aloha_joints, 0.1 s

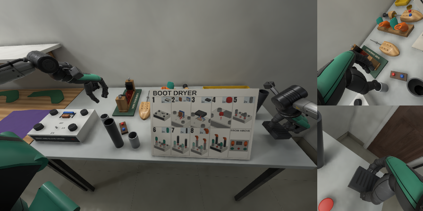R joints 82 29 -82 64 -138 86 -77, 666 -246 88, 7 7 -100, 45 -89 -3, 51, tips 15 11 125, 23 78 125, 6 78 125, -10 40 60, -21 40 54. L joints 86 113 -76 119 90 -54 9, 400 480 234, 1 0 -100, -100 -1 -1, 24, tips 15 -27 125, 24 -66 125, 6 -67 126, -10 -40 66, -22 -39 59. Torso joints 237. Base. Head 27 33. Camera 138 40 537, 66 38 -65, 45 -89 -6
[1.508, 1.968, -1.323, 2.072, 1.576, -0.946, 0.150, 0.25, 0.015, -0.027, 0.125, 0.024, -0.066, 0.125, 0.006, -0.067, 0.126, -0.010, -0.040, 0.066, -0.022, -0.039, 0.059, 1.431, 0.500, -1.440, 1.117, -2.411, 1.498, -1.335, 0.54, 0.015, 0.011, 0.125, 0.023, 0.078, 0.125, 0.006, 0.078, 0.125, -0.010, 0.040, 0.060, -0.021, 0.040, 0.054, 0.237, 0.000, 0.000, 0.000, 0.471, 0.583]

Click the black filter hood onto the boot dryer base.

[1.508, 1.968, -1.323, 2.072, 1.576, -0.945, 0.150, 0.26, 0.015, -0.027, 0.125, 0.024, -0.067, 0.126, 0.006, -0.067, 0.125, -0.010, -0.040, 0.066, -0.021, -0.039, 0.059, 1.508, 0.551, -1.415, 1.214, -2.367, 1.590, -1.387, 0.38, 0.019, 0.058, 0.110, 0.021, 0.053, 0.119, 0.005, 0.054, 0.117, -0.010, 0.041, 0.058, -0.021, 0.041, 0.053, 0.237, 0.000, 0.000, -0.001, 0.471, 0.583]
